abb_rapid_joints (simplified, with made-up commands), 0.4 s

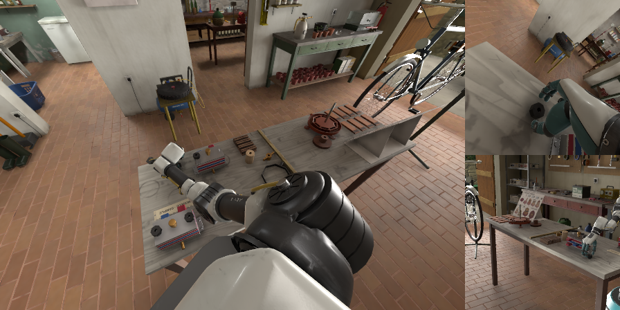R joints 34 1 50 -20 -52 34, 623 -287 32, 0 -1 -100, 89 -45 0, 52, tips 15 14 124, 24 80 125, 6 80 125, -10 40 66, -21 39 59. Torso joints 429. Base. Head -50 49. Camera 44 -63 729, 42 -51 -75, -77 -64 0
MoveAbsJ [34.4,1.0,50.5,-19.7,-52.2,33.9], v10, fine, tool0;
g_MoveTo 51.6;
Set_thumb [14.6,13.5,124.0];
Set_index [23.8,79.9,125.1];
Set_middle [6.0,80.4,124.9];
Set_ring [-9.9,40.5,65.8];
Set_little [-21.4,39.2,59.3];
Set_torso [428.5];
Set_base [0.0,0.0,0.0];
Set_head [-50.3,48.7];

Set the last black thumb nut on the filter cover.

MoveAbsJ [34.8,1.1,48.3,-20.1,-50.5,34.6], v30, fine, tool0;
g_MoveTo 38.2;
Set_thumb [15.1,21.3,124.1];
Set_index [23.8,73.0,125.1];
Set_middle [6.0,74.3,124.9];
Set_ring [-9.9,40.5,65.9];
Set_little [-21.4,39.5,59.7];
Set_base [0.1,0.0,0.0];
Set_head [-50.2,48.7];
